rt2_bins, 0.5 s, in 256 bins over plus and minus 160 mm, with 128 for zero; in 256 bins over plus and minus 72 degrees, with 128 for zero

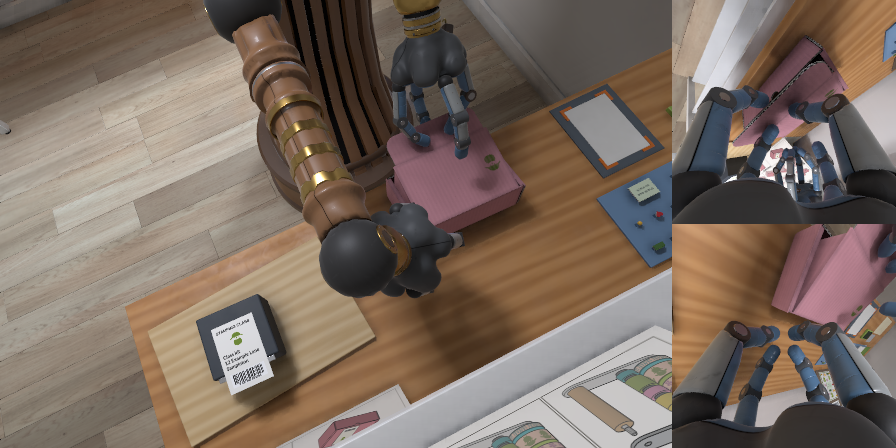R 704 -100 935, -11 47 -88, 33 85 41, 24, tips 0 -22 179, 22 0 179, 0 22 179, -22 0 179. L 517 33 926, 57 -3 -82, 6 100 0, 30, tips 0 22 175, 42 0 179, -3 -28 178, -85 0 179. Base. Camera 837 -271 1601, -33 8 -94, 42 91 -7

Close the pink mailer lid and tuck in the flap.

0 136 192 118 128 136 133 224 128 128 128 128 128 128 128 128 128 128 128 128 121 129 96 127 123 127 205 128 128 128 128 128 128 137 121 131 128 128 128 128 128 128
